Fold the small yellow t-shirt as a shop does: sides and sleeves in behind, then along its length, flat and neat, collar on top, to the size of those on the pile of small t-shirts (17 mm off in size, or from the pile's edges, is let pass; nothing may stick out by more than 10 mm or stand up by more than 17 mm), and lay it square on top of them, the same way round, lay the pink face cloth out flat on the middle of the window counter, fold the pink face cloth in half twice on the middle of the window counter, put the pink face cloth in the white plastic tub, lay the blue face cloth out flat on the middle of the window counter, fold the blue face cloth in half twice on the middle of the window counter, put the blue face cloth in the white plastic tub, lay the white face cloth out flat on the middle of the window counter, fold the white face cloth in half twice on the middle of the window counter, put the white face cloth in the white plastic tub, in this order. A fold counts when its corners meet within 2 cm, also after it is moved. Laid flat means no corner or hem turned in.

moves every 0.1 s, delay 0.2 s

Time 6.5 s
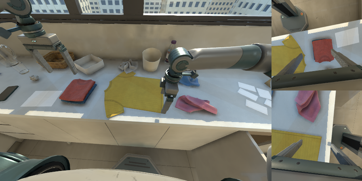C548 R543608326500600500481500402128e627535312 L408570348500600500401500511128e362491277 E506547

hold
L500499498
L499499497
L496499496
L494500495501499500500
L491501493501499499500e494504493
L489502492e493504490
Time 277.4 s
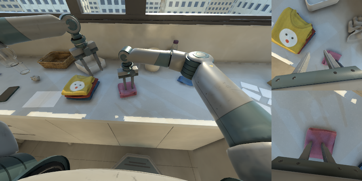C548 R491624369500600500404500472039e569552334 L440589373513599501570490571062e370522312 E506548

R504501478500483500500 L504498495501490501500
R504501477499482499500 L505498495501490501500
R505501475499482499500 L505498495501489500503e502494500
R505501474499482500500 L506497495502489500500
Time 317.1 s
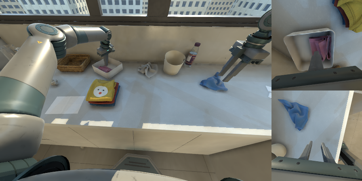C548 R626581347500600500490500401040e659540273 L438611431475595516443498418000e419531342 E506548

L502530502
L499526499
L498516497
hold
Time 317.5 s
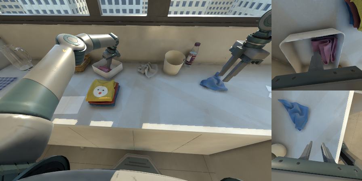C548 R626582347500600500490500401040e658540273 L439620434464592513444489418000e433540346 E506548

L499502498
hold
hold
hold
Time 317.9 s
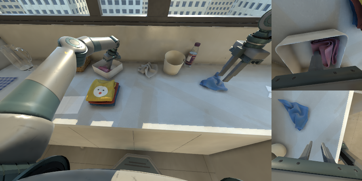C548 R626581347500600500490500401040e658540273 L439623434464592513444489418000e434543346 E506548

L499500498500500500510
hold
hold
L499500499
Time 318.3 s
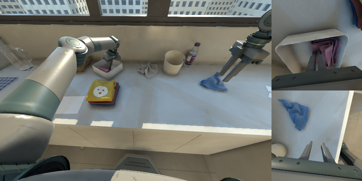C548 R626581347500600500490500401040e658540273 L439623434464592513444489418010e434543346 E506548

L499500499500500500510
L500500499
hold
hold
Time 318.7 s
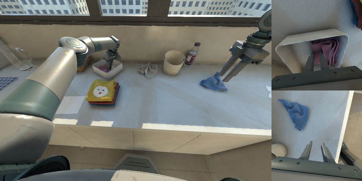C548 R626581347500600500490500401040e658540273 L439623434463592513444489418020e434543346 E506548

L499499499500501500510
hold
hold
hold
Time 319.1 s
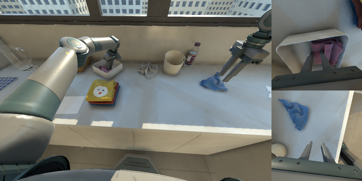C548 R626581347500600500490500401040e658540273 L439623434463592513443489418029e435543346 E506548

L499499498500500499510
L499499499
hold
hold
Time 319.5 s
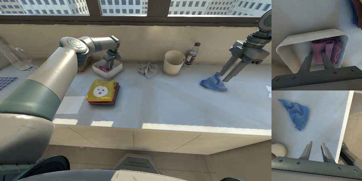C548 R626581347500600500490500401040e658540273 L439623434464592513443489419039e435543346 E506548

L499499498501500500510
hold
L499498499
hold
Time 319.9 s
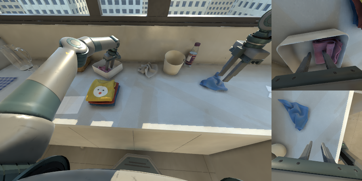C548 R626581347500600500490500401040e658540273 L439623434464592513443489419049e435543346 E506548

L500499499500500500509
hold
L499499498
hold
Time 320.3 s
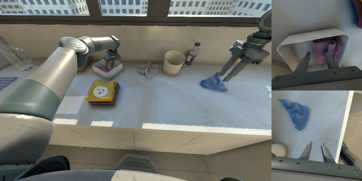C548 R626581347500600500490500401040e658540273 L440623434464592514443490419058e435543346 E506548

L499498498500500500510
hold
hold
L499499499
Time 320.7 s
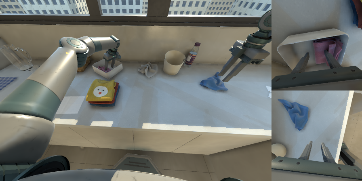C548 R626581347500600500490500401040e658540273 L440623434464592513443489419068e435543346 E506548

L499499499500500500510
hold
hold
hold
